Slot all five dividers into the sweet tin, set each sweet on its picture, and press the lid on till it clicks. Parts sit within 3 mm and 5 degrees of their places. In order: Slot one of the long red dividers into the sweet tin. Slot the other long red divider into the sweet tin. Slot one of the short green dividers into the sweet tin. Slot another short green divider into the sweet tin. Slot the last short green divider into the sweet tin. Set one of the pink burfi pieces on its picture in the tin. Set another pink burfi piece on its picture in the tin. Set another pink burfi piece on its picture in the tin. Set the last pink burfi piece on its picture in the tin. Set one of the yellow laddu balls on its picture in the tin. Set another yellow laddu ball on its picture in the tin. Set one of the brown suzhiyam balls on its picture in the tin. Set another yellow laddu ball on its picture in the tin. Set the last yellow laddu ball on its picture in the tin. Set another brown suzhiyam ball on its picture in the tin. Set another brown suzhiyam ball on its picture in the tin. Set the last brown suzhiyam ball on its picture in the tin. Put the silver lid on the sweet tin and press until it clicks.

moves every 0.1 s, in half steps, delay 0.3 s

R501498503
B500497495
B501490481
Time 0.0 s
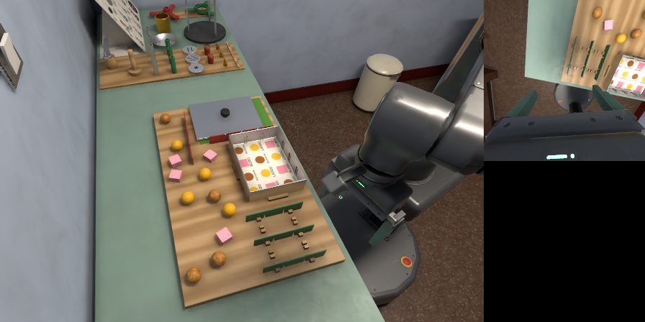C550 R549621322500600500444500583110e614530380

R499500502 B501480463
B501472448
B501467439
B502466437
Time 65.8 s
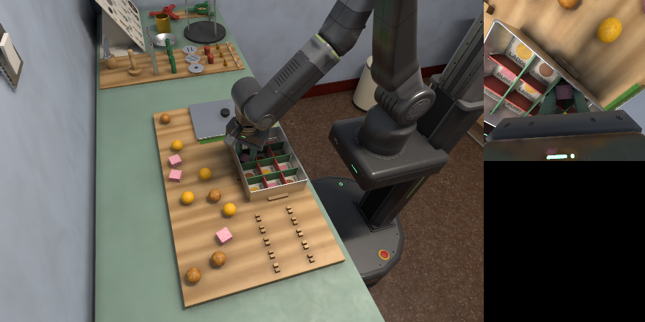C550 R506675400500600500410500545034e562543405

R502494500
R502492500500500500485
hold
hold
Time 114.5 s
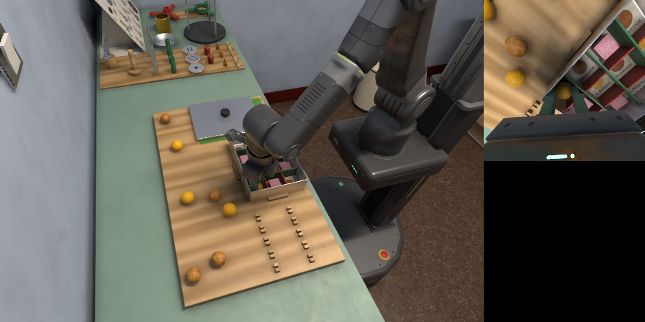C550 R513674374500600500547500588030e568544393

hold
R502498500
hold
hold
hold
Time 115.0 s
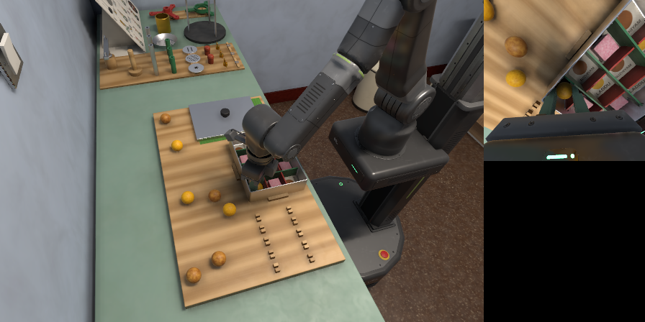C550 R513674374500600500547500588030e568544393

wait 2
R502486502
R502472502
R502454502
R500444500500500500508
R490450491
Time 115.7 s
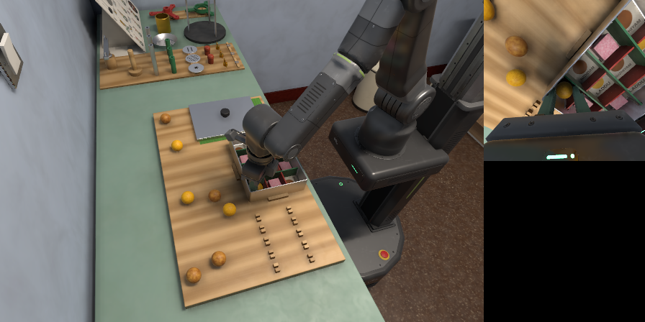C550 R513673374500600500547500588033e569543394

R477468479500502500500
R458482462
R441492447
R435502440
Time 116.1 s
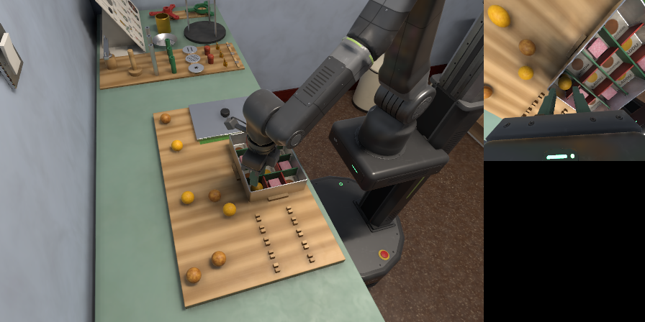C550 R512663374500600499547500588033e574540397

R441510445
R460516464
R481518483
R494512494
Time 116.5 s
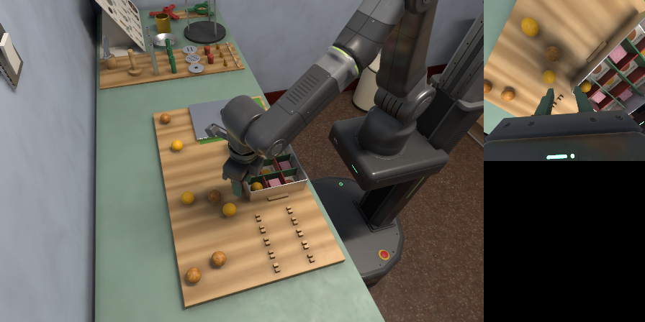C550 R500661363501600500548500588041e567545391

hold
hold
hold
hold
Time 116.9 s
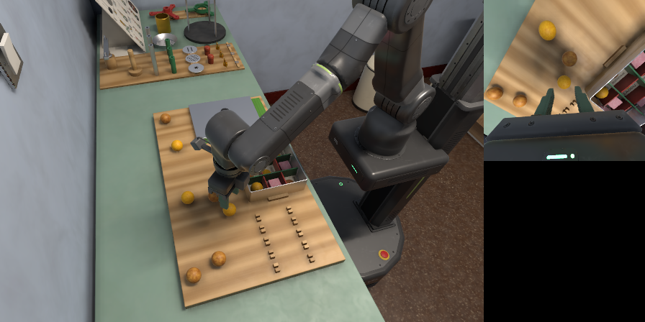C550 R494665357500600500548500588041e562550387

hold
R502498502
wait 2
R502510502
R502520502
R500532502
R500538502500500502500
